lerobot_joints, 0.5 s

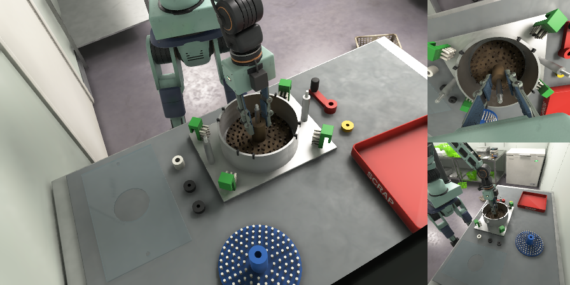R joints -3 29 17 112 -14 32 8, 499 147 944, 14 5 -99, -35 93 0, 35. Torso joints 394. Base. Camera 1020 76 1578, -60 -5 -80, 11 98 -14
{"j1.pos": -3.4, "j2.pos": 29.1, "j3.pos": 16.6, "j4.pos": 112.2, "j5.pos": -14.1, "j6.pos": 31.9, "j7.pos": 8.1, "grip.pos": 25, "t1.pos": 393.7, "forward.pos": 0.0, "left.pos": 0.0, "turn_left.pos": 0.0}

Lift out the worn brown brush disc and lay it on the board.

{"j1.pos": -0.7, "j2.pos": 21.8, "j3.pos": 19.5, "j4.pos": 109.0, "j5.pos": -9.9, "j6.pos": 42.2, "j7.pos": 4.5, "grip.pos": 16, "t1.pos": 393.8, "forward.pos": 0.0, "left.pos": -0.1, "turn_left.pos": 0.0}
